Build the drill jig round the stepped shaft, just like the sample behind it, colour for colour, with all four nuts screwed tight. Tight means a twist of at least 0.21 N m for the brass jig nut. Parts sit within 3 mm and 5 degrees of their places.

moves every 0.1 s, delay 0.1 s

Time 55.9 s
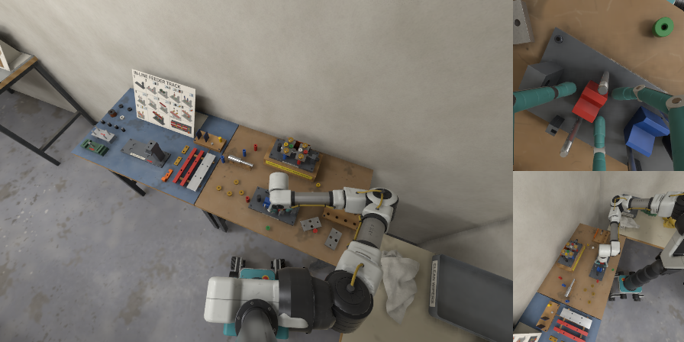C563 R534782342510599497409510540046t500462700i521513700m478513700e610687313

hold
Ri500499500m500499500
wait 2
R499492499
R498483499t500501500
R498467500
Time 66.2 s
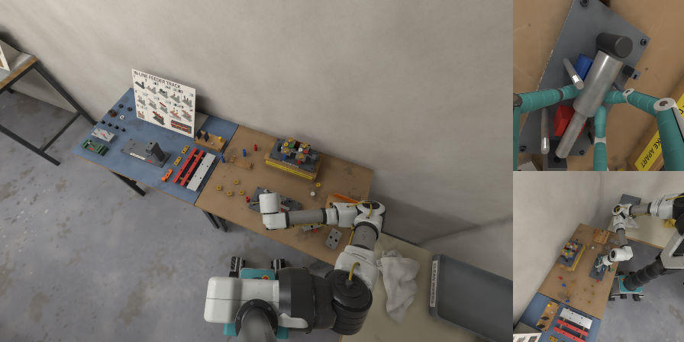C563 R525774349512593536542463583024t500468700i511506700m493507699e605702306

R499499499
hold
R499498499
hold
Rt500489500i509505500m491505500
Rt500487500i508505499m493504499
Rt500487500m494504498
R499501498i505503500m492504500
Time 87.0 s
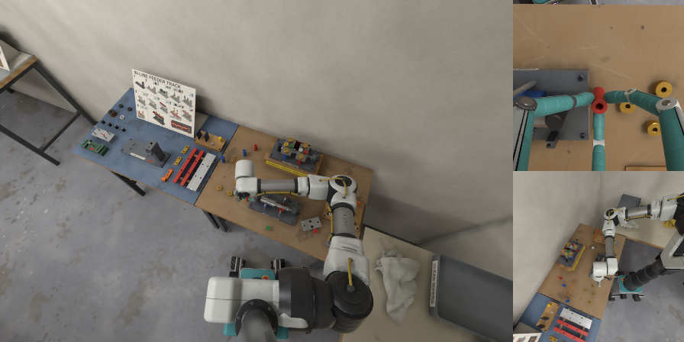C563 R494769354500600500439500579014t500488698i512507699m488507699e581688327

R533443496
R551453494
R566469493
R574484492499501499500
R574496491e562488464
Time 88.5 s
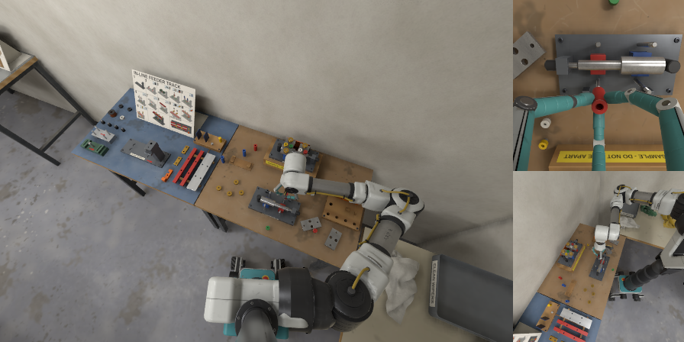C563 R539755349500600501440499580014t500488698i512507699m488507699e621677307

R500504497
R499503499
R498504499
R499507499
R499512499
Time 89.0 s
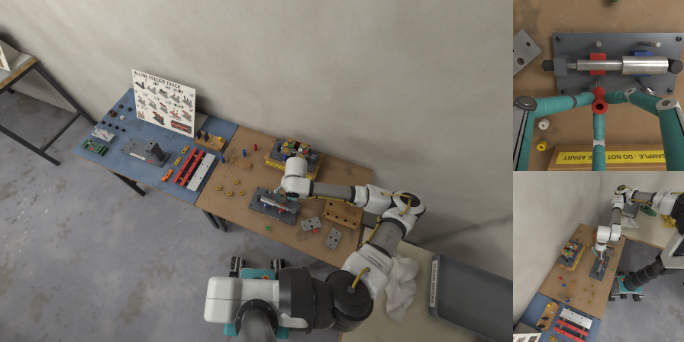C563 R540757349499600504440497580014t500488698i512507699m488507699e621678305

R499521499
R499529499
R499534499
R499535499
R499529499
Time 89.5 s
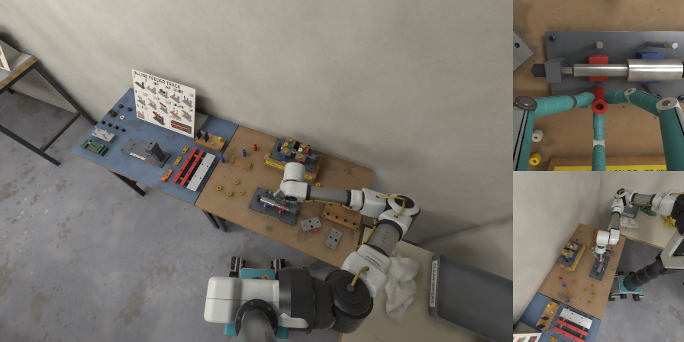C563 R540770349499600503440497580014t500488698i512507699m488507699e620684304

R499521499e499507497
R499511499t500515495m522486489e501502498
R499504499501500500500
hold
hold
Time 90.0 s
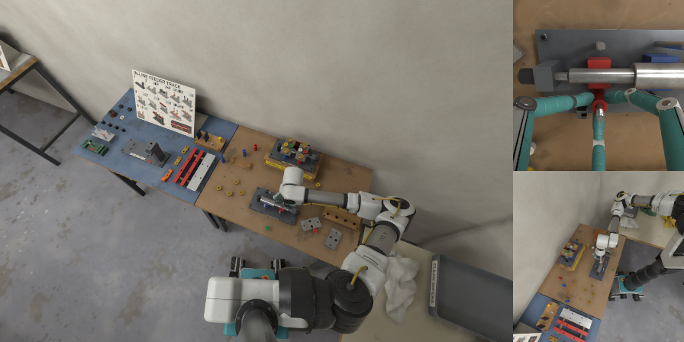C563 R540775349499600504440496580014t500488698i512507699m488507699e619686304

hold
Rt500508497i489494496m511493495
Rt500501500i500500501m500500501
Rt500499500i501500500m499500500
Rt500499500i501501500m499501500
Rt500498499i501501499m499501499
Rt500498500i502501500m498501500
Rt500498500i502501500m498501500
Rt500498500
Rt500497500i502501500m498501500
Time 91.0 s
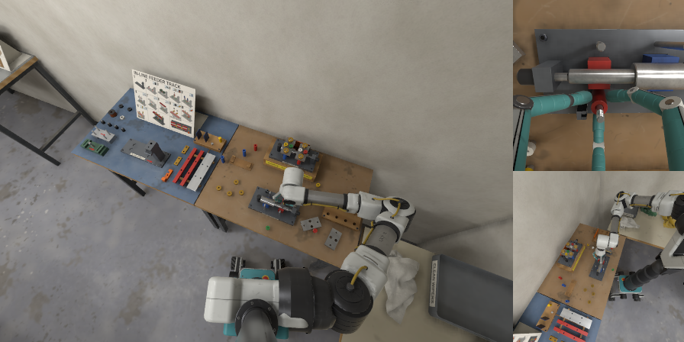C563 R540776349499600504440496580025t500482698i516510699m484509699e619686304

Rt500498501
Rt500498501
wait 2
R499491499
R499481499
R499465499
R499455499
R499456499
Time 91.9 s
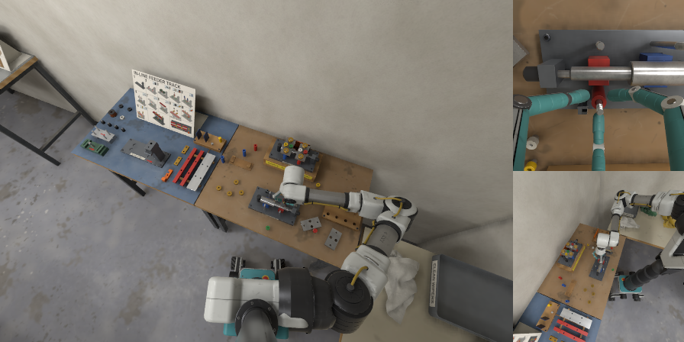C563 R540769349499600504440496580026t500480699i517510699m483510699e621682304

R499466499
R498480499
hold
hold
hold
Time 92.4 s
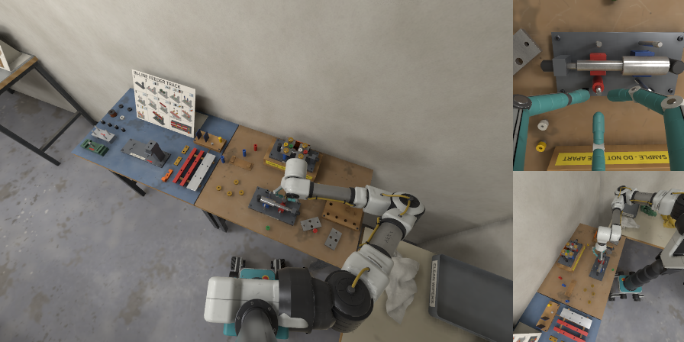C563 R540758349499600504440496580026t500480699i517510699m483510699e621679305

hold
B501503499
B502512495
B504525490
B506538486
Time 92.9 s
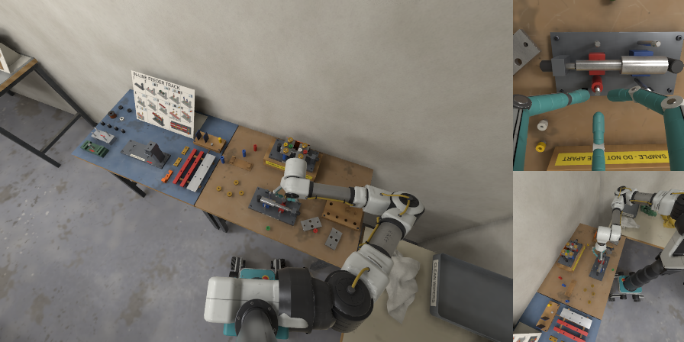C563 R537758349498600504440496580026t500480699i517510699m483510699e616679306

B508549481
B510557478
R496498499 B511562476
B511563475
B511562475
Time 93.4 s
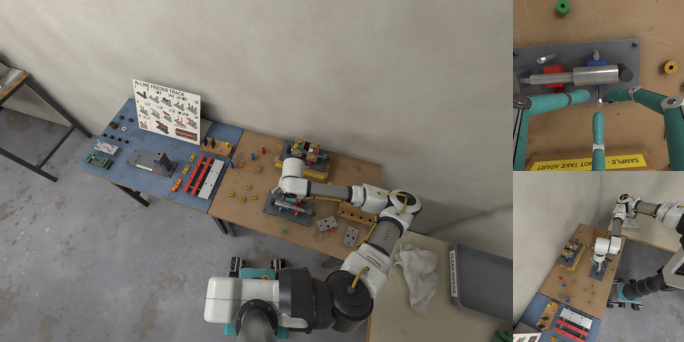C563 R537757349500600504440497580026t500480699i517510699m483510699e619679307

B511558476
B510551479
B508543483
B506532487
B503520492
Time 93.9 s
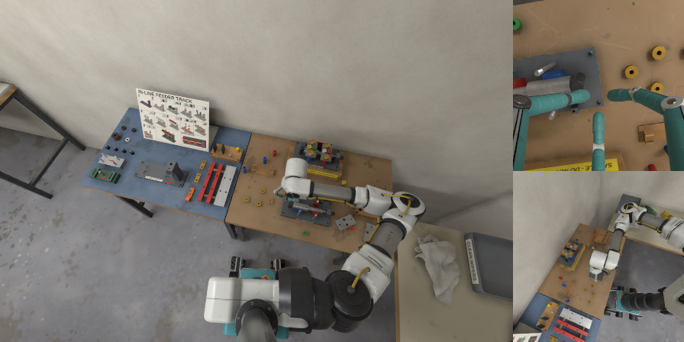C563 R542757349500600504440497580026t500480699i517510699m483510699e625678304

hold
hold
hold
hold
hold
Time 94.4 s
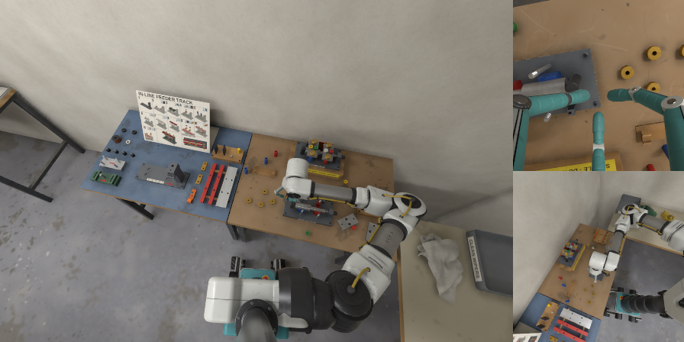C563 R540758349499600504440496580026t500480699i517510699m483510699e622679305

hold
hold
hold
hold
hold
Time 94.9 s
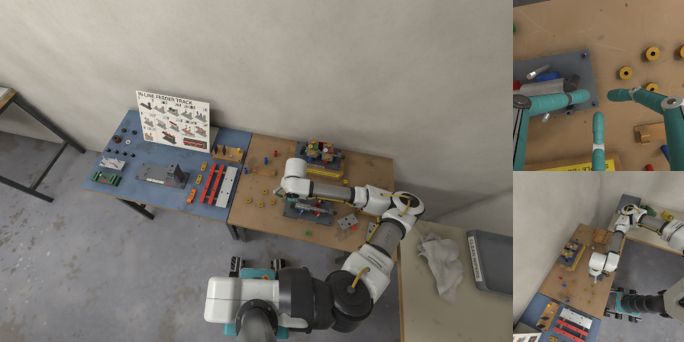C563 R540757349499600504440496580026t500480699i517510699m483510699e622679305

R496501508t500498500i502501500m498501500
R492503519
R484507539499500500500
R479511557
R473514572499500499500
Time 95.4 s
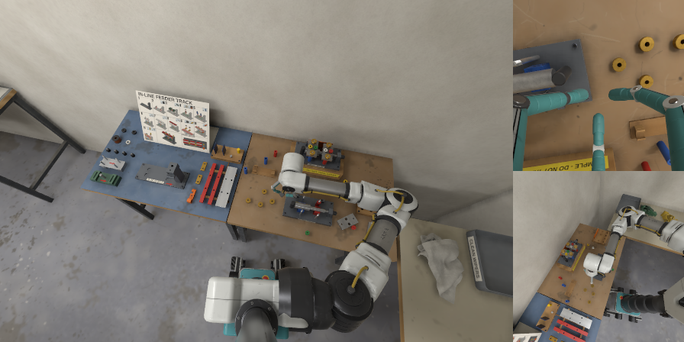C563 R535760361499600503440497580031t500478699i519511699m481511699e614680312

R471517579499500499500e444504539
R469518582e436503539
R470518582500500500500e430502536
R471516578500500500500e425502531
R474514572e421500526
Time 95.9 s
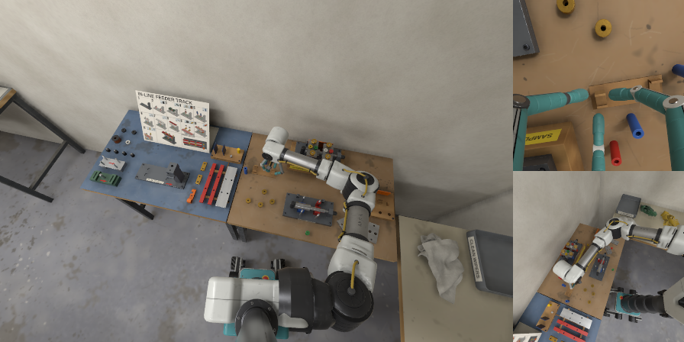C563 R524768395500600499440500580031t500478699i519511699m481511699e586681328

R479510557
R485507540501500499500
R492503522
hold
hold
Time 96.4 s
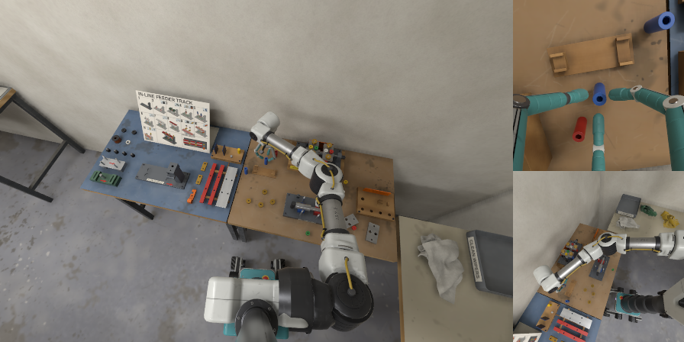C563 R519772411500600499440501580031t500478699i519511699m481511699e564681333

hold
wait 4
R499499498
hold
hold
hold
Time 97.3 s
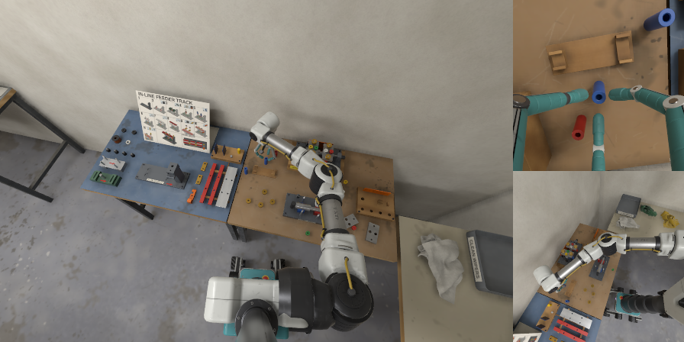C563 R518772412500600500440500580031t500478699i519511699m481511699e564681333

R499501498
R498505498
R498511498
R498515499
R499515499
R499511499
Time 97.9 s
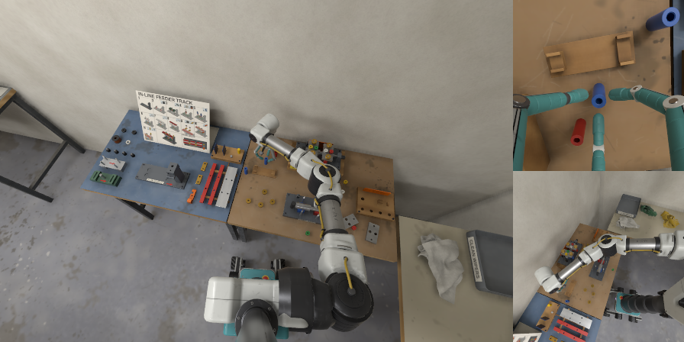C563 R518776411500600499440501580031t500478699i519511699m481511699e562684333

hold
hold
hold
hold
Rt500505500i496497500m504498500
Rt500510500i491495500m509495500
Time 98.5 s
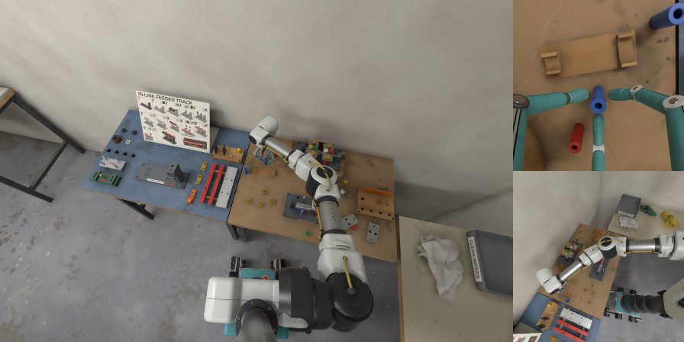C563 R518778412500600500440500580029t500480699i518510699m482510699e561684333

Rt500504499i495497499m505497499
R499499499t500501500i500500501m500500501
Rt500505498i495497498m505497498
Rt500512497i486492495m514492495
Rt500518494i478487491m522487491
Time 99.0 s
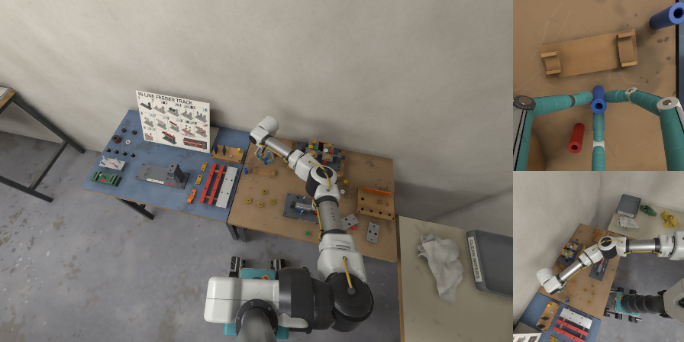C563 R518778412500600500440500580016t500486699i512507699m487507699e561684333

Ri479487491m522487491
hold
Rm521488491
R501494496
R504487491
R513473482501499500500
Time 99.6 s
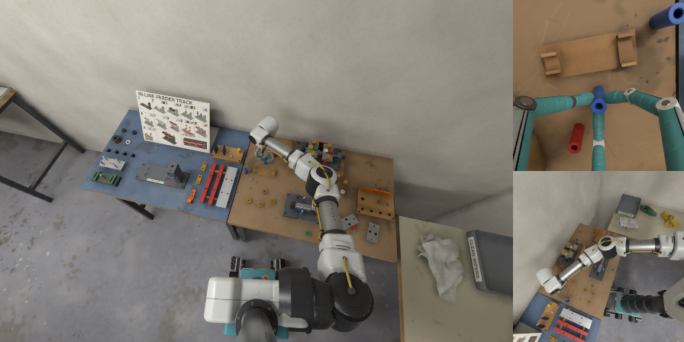C563 R518778411500600500440500580014t500487698i512507699m488507699e564684332

R523458468500497500500e564484493
R533446455500496501500e580478487
R542440442499495500500
R548443434499495500500
R550455430499495500500
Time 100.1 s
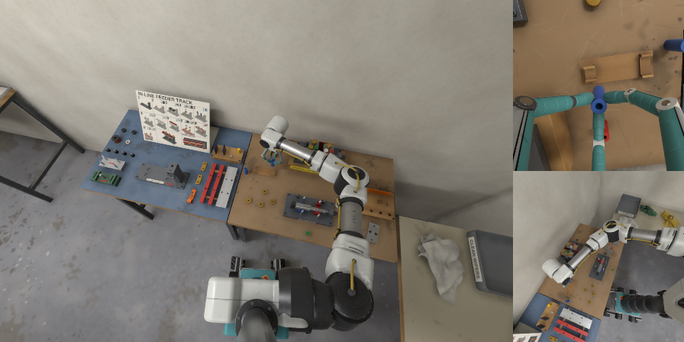C563 R531759395500600501436499577014t500487698i512507699m488507699e597676325

R551472429499494500500
R550486429498494500500e566490451
R550494431498494500500e560492447
R547498433498495500500e554491445
R542500441498496500500e545493448
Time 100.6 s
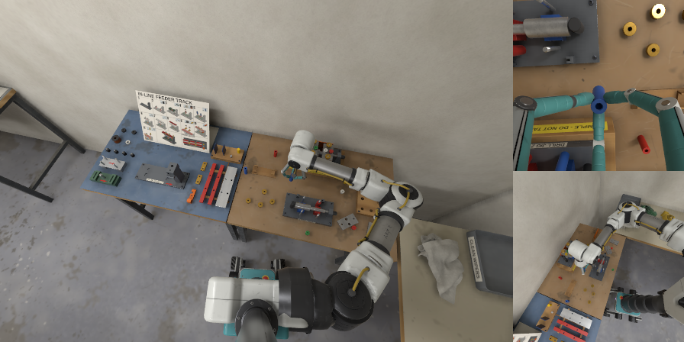C563 R552750366500600501430499571014t500487698i512507699m488507699e625672304

R531502455499497499500e532493460
R519504471499498499500
R508504485
R502502494499499500500
hold
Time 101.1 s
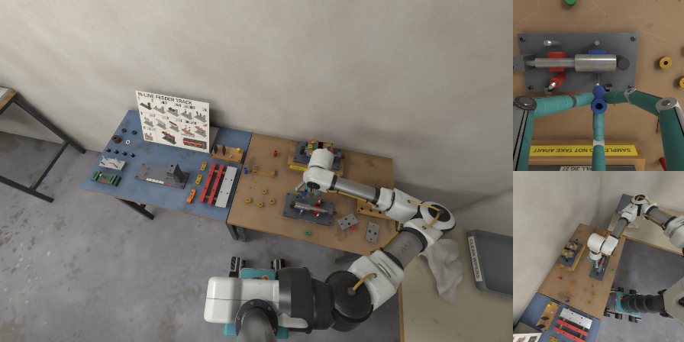C563 R562751351500600501427500569014t500487698i512507699m488507699e633670293

R499498499
hold
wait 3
R499498500
hold
hold
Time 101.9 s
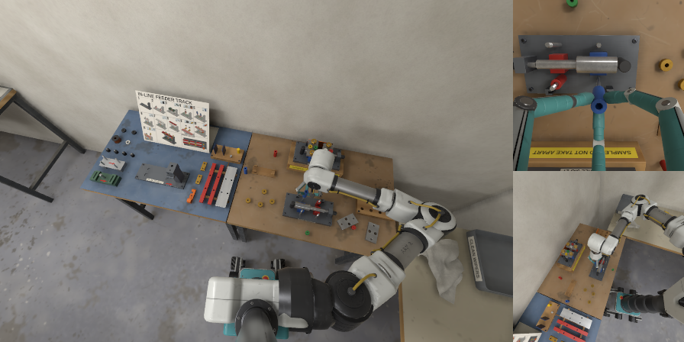C563 R563751351500600500427500568014t500487698i512507699m488507699e633670293

R499499499
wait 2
R499501498
R499503498
R499504498
R499504499
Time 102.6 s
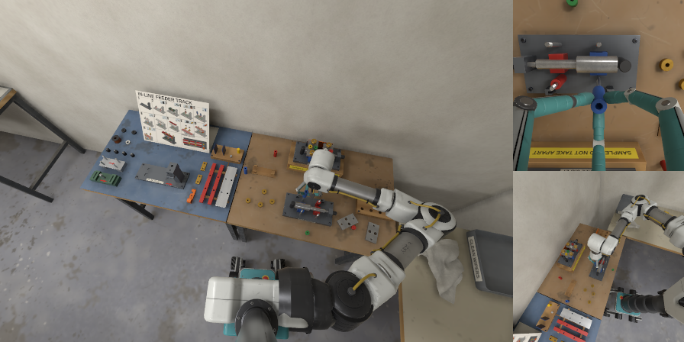C563 R563752351500600500427500568014t500487698i512507699m488507699e633670293

R499506499
R499508499
R499515499
R499521499
R499527499
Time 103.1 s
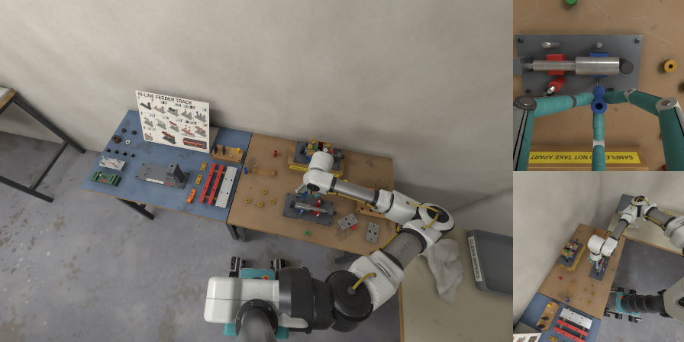C563 R563757351500600500427500568014t500487698i512507699m488507699e633673293

R499529499501500499500
R498530498
R499529499
R499524499
R499518499
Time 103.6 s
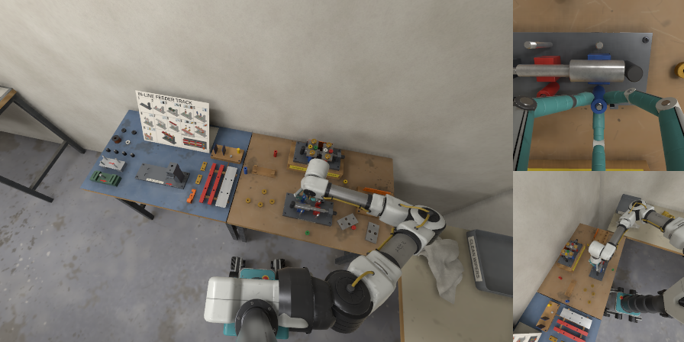C563 R563770351501600500427500568014t500487698i512507699m488507699e631679293

R499509499
R499503499
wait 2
R499500499t500510496i487493495m513493495
Rt500502499i498499499m502499499
Rt500499500i501500500m499500500
Rt500498500i501500500m499501500
